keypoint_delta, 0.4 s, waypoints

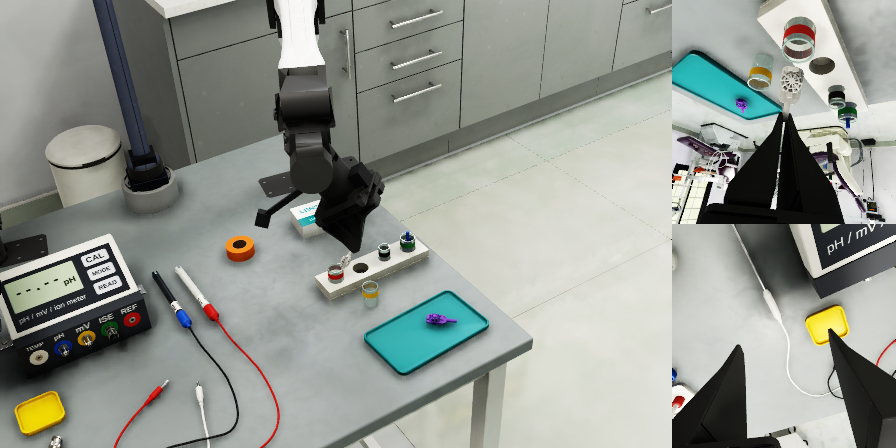R -537 727 775, 3 100 -2, 96 -3 29, 75. L -19 764 967, 53 84 -12, 23 0 97, 4. Camera 854, -4 60 80, 100 6 0

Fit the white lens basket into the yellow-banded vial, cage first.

R500500500 L496506499515487492517487501
